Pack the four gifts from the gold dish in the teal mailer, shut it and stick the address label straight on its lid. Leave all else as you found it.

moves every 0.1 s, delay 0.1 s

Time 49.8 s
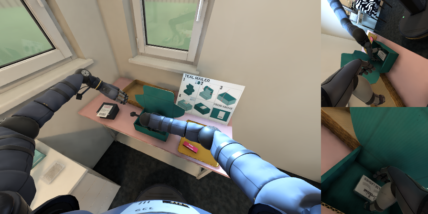C548 R488660356500600500539500592075t515501624i521592625m504592625r487592621l472593608e552600299 L433620373519587546415491552076t515498624i521408626m504408625r488407622l473406607e386575291 E502548

R516460489e525488509
R525471485500498500500
R537486481499496500500
R547498477499495499500
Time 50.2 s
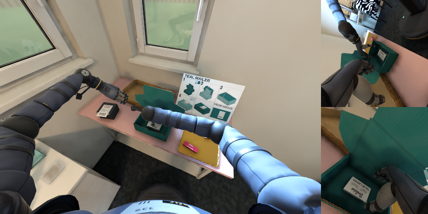C548 R496645350500600501537499593075t515501624i521592625m504592625r487592621l472593608e567597300 L433619373519587546415491552076t515498624i521408626m504408625r488407622l473406607e386575291 E502548

R553504476499495499500e558500483
R554506477499495500500e559496480
R554506480500495500500e558493476
R554507483500495500500e555491472
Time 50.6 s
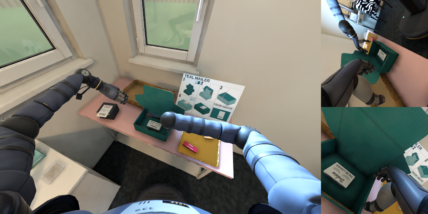C548 R519646340500600500530500595075t515501624i521592625m504592625r487592621l472593608e592596291 L433619373519587546415491552076t515498624i521408626m504408625r488407622l473406607e385575291 E502548

R555507487499495500500e552487469
R556508491499495500500e549484467
R556509494500495500500e545480466
R556510497500496500500
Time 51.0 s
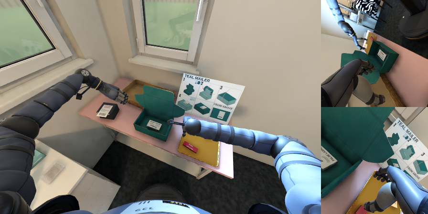C548 R543649335500600500522500598075t515501624i521592625m504592625r487592621l472593608e614589276 L433619373519587546415491552076t515498624i521408626m504408625r488407622l473406607e385575291 E502548

R556510501500496500500
R557510504500496500500
R557510505500496500500
R555510506500496500500
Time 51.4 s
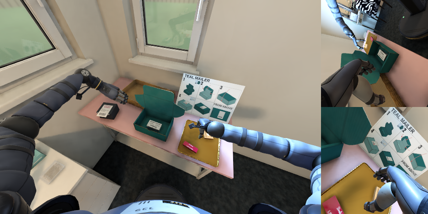C548 R568654336500600500516500599075t515501624i521592625m504592625r487592621l472593608e626580262 L433619373519587546415491552076t515498624i521408626m504408625r488407622l473406607e386575291 E502548

R539507505500497500500
R516503502
hold
hold
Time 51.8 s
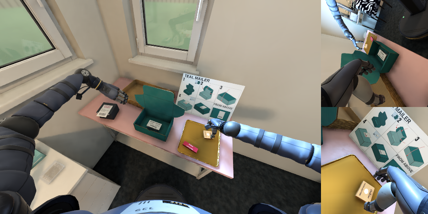C548 R581657337500600500512500599075t515501624i521592625m504592625r487592621l472593608e629577258 L433619373519587546415491552076t515498624i521408626m504408625r488407622l473406607e385575291 E502548

hold
hold
R500509500e498501504
R500519500
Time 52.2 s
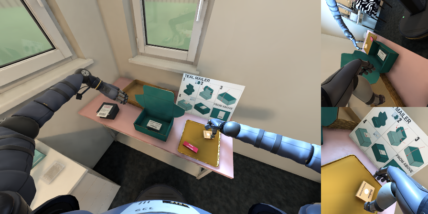C548 R581657337500600500512500599075t515501624i521592625m504592625r487592621l472593608e629577258 L433619373519587546415491552076t515498624i521408626m504408625r488407622l473406607e385575291 E502548

R500524500
R500525500
R500520500
R500515499
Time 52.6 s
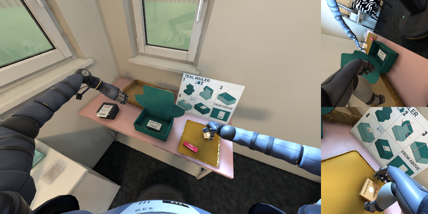C548 R581667337500600500512500599075t515501624i521592625m504592625r487592621l472593608e626582260 L433620373519587546415491552076t515498624i521408626m504408625r488407622l473406607e386575291 E502548

R500508499
hold
hold
hold
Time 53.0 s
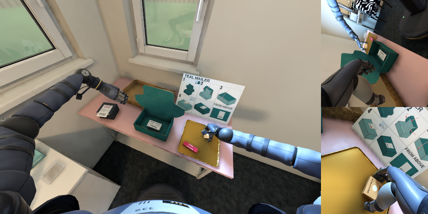C548 R581670337500600500512500599075t515501624i521592625m504592625r487592621l472593608e626583260 L433620373519587546415491552076t515498624i521408626m504408625r488407622l473406607e386575291 E502548

Rt500509500i500491500m500492500r500491500l500492502
Rt500513500i500488500m500488500r500487500l500489501
Rt500512500i500488500m500488500r500488500l500489501
Rt500505500i500498500r500495500l500496500
Rt500504500i500499500m500501500l500497500
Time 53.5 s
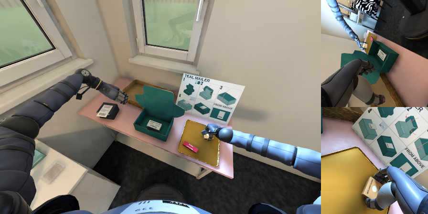C548 R581670337500600500512500599055t515511624i521581625m504581625r487581621l472582609e626583260 L433620373519587546415491552076t515498624i521408626m504408625r488407622l473406607e386575291 E502548

Rt500510500i500497500m500501500
Rt500515498i499493499m500499499r500499500
Rm500497499
R501493501t500514498i500491499m500494499l500498500
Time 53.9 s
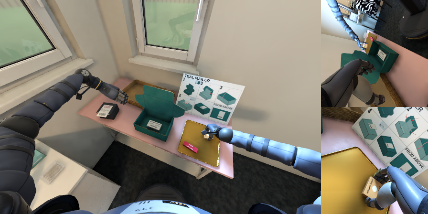C548 R581670337500600500512500599054t515513624i521582625m504582625r487582622l473579609e626583260 L433620373519587546415491552076t515498624i521408626m504408625r488407622l473406607e386575291 E502548

R500482501i500490499r501497500
R494473499
R485470497500501500500
R472473495500502500500
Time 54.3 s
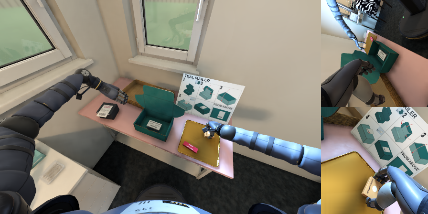C548 R578660337500600500513500599053t515513624i521581625m504581625r488581622l473578609e627580259 L433619373519587546415491552076t515498624i521408626m504408625r488407622l473406607e385575291 E502548

R459479493499503500500e491505517
R450483494499504500500e484512525
R448484495500504500500e478517528
R447485496500504500500e473519530
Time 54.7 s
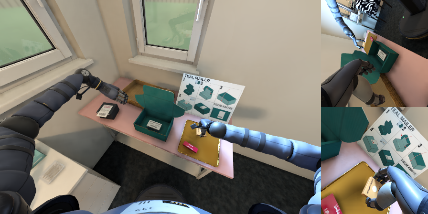C548 R558652334500600500518500598053t515513624i521581625m504581625r488581622l473578609e621584269 L433619373519587546415491552076t515498624i521408626m504408625r488407622l473406607e386575291 E502548

R447486498500505500500e467519533
R448487501500505500500
R448488504500505500500
R447489509500505500500
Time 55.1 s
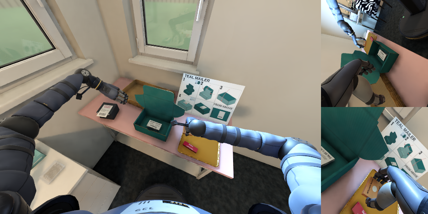C548 R535646335500600500526500597053t515513624i521581625m504581625r488581622l473578609e605593283 L433619373519587546415491552076t515498624i521408626m504408625r488407622l473406607e385575291 E502548

R447491513500505500500e448511532
R449493516500505500500e447506530
R450495520500505500500e446504525
R451497523500505500500e446502520
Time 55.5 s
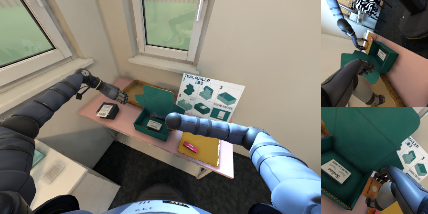C548 R512643342500600500534500594053t515513624i521581625m504581625r488581622l473578609e582596296 L433619373519587546415491552076t515498624i521408626m504408625r488407622l473406607e386575291 E502548

R453498525500504500500e446498517
R454500526500503500500e447495514
R454501528501503500500
R464501522
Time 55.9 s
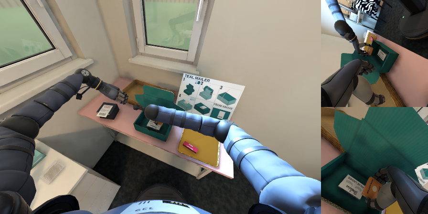C548 R491643353500600499539501592053t515513624i521581625m504581625r488581622l473578609e557595302 L433619373519587546415491552076t515498624i521408626m504408625r488407622l473406607e386575291 E502548

R484500510
R498500503
hold
Rt499515499i500492500r500498500
